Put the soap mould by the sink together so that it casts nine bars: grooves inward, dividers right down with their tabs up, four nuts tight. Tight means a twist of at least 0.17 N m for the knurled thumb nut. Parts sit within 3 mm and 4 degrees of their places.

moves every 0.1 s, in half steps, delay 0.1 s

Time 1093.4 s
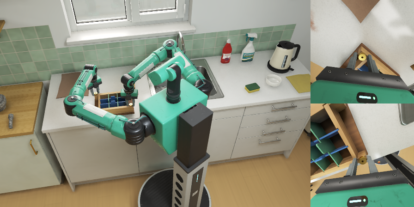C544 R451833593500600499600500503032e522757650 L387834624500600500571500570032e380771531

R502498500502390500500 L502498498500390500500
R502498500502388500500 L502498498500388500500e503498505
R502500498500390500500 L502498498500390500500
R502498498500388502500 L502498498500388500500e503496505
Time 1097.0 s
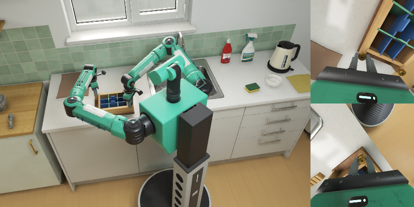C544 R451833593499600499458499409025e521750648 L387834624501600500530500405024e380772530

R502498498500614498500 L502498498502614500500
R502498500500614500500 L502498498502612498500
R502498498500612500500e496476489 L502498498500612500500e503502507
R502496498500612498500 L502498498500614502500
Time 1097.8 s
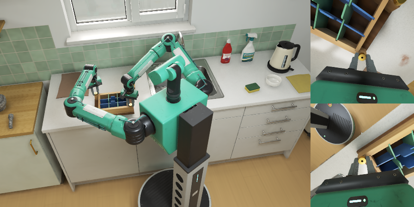C544 R451833593500600499404500528024e520742645 L387834624500600500410500456023e380773530

hold
hold
hold
hold
L500500498
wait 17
L500500498500538500500
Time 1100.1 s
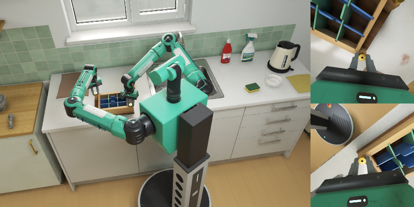C544 R451833593500600499404500528023e520742645 L387834624501600500410500456023e380774530

L500500498500568500500e501502504
L500500498500554500500
L500498498500524500500
hold
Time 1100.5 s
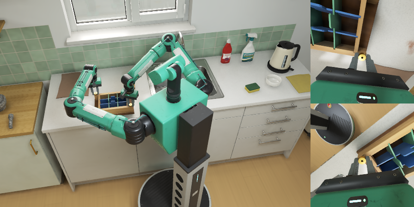C544 R451833593500600499404500528023e520742645 L387834624501600500401501486024e380774530

hold
R500498500500500500517 L502498500500500500516
hold
hold
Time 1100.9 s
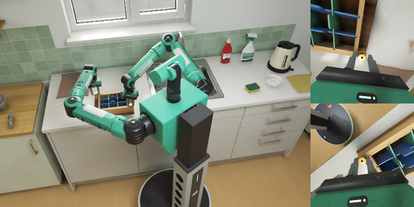C544 R451833593500600499404500528036e520742645 L387834624501600500401501487040e380774530

R504498499 L502498498
R504494499 L502494498
R502480498 L502478498
R502462498 L502456498
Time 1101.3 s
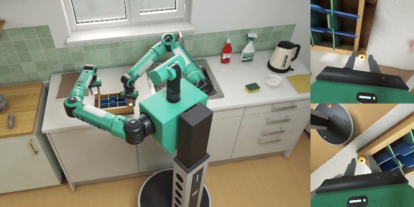C544 R451832593500600499404500528040e520741645 L387834624501600500401501487040e380774530

R502440498 L504436499
R502424498 L504422499e505462505
R502420500 L504416499e507456505
R502424500 L502418498
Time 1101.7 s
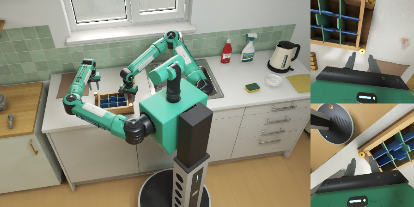C544 R451819593500600499404500528040e523736644 L387820624501600500401501487040e380768530

R502442500 L502438498
R502462498 L502460498
R500480498 L502478500
hold
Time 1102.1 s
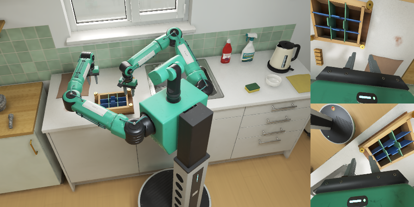C544 R451808593500600499404500528040e527731643 L387809624501600500401501487040e381762530

hold
hold
hold
hold
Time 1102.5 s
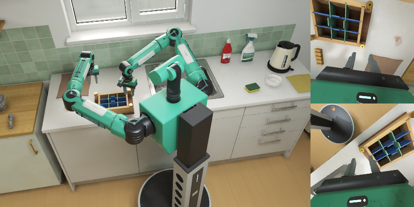C544 R451808593500600499404500528040e527730643 L387808624501600500401501487040e381761531

hold
hold
hold
hold
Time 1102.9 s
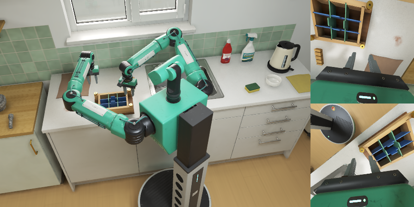C544 R451808593500600499404500528040e527730643 L387808624501600500401501487040e381761531

done
